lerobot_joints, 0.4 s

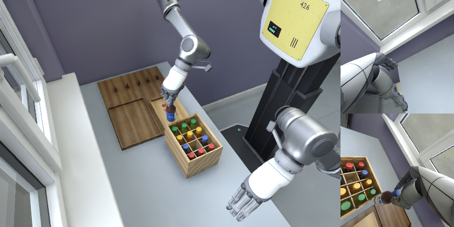R joints 69 46 -90 124 28 -71 74, 575 -53 269, 9 -15 -98, 87 50 0, 9, tips 16 33 134, 18 67 136, 7 48 67, -12 46 60. L joints 16 37 2 126 28 -103 30, 566 411 332, 0 0 -100, -98 -17 0, 104, tips 9 10 133, 25 -112 135, 7 -113 135, -11 -113 131. Torso joints 840. Base. Camera 867 538 964, -28 -58 -76, -90 43 0
{"right_j1.pos": 69.4, "right_j2.pos": 46.2, "right_j3.pos": -89.8, "right_j4.pos": 124.5, "right_j5.pos": 28.2, "right_j6.pos": -71.1, "right_j7.pos": 73.8, "right_grip.pos": 8, "right_thumb_x.pos": 15.6, "right_thumb_y.pos": 32.9, "right_thumb_z.pos": 134.2, "right_index_x.pos": 17.9, "right_index_y.pos": 66.9, "right_index_z.pos": 135.8, "right_middle_x.pos": 7.2, "right_middle_y.pos": 48.4, "right_middle_z.pos": 67.5, "right_ring_x.pos": -11.6, "right_ring_y.pos": 46.2, "right_ring_z.pos": 60.1, "left_j1.pos": 16.5, "left_j2.pos": 36.8, "left_j3.pos": 2.1, "left_j4.pos": 126.0, "left_j5.pos": 27.6, "left_j6.pos": -102.8, "left_j7.pos": 30.3, "left_grip.pos": 100, "left_thumb_x.pos": 8.8, "left_thumb_y.pos": 9.9, "left_thumb_z.pos": 133.1, "left_index_x.pos": 24.9, "left_index_y.pos": -112.5, "left_index_z.pos": 134.8, "left_middle_x.pos": 6.5, "left_middle_y.pos": -112.6, "left_middle_z.pos": 135.3, "left_ring_x.pos": -11.4, "left_ring_y.pos": -113.3, "left_ring_z.pos": 131.3, "t1.pos": 840.5, "forward.pos": 0.0, "left.pos": 0.0, "turn_left.pos": 0.0}

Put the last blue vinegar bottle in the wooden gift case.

{"right_j1.pos": 73.7, "right_j2.pos": 33.4, "right_j3.pos": -89.6, "right_j4.pos": 123.2, "right_j5.pos": 30.6, "right_j6.pos": -78.3, "right_j7.pos": 77.1, "right_grip.pos": 0, "right_thumb_x.pos": 17.5, "right_thumb_y.pos": 49.9, "right_thumb_z.pos": 128.4, "right_index_x.pos": 20.0, "right_index_y.pos": 49.3, "right_index_z.pos": 129.4, "right_middle_x.pos": 7.1, "right_middle_y.pos": 48.3, "right_middle_z.pos": 67.8, "right_ring_x.pos": -11.6, "right_ring_y.pos": 46.2, "right_ring_z.pos": 60.1, "left_j1.pos": 16.4, "left_j2.pos": 36.8, "left_j3.pos": 2.1, "left_j4.pos": 126.0, "left_j5.pos": 27.6, "left_j6.pos": -102.7, "left_j7.pos": 30.3, "left_grip.pos": 100, "left_thumb_x.pos": 8.8, "left_thumb_y.pos": 9.9, "left_thumb_z.pos": 133.1, "left_index_x.pos": 24.9, "left_index_y.pos": -112.5, "left_index_z.pos": 134.9, "left_middle_x.pos": 6.5, "left_middle_y.pos": -112.6, "left_middle_z.pos": 135.3, "left_ring_x.pos": -11.4, "left_ring_y.pos": -113.3, "left_ring_z.pos": 131.3, "t1.pos": 841.0, "forward.pos": 0.0, "left.pos": 0.0, "turn_left.pos": 0.0}
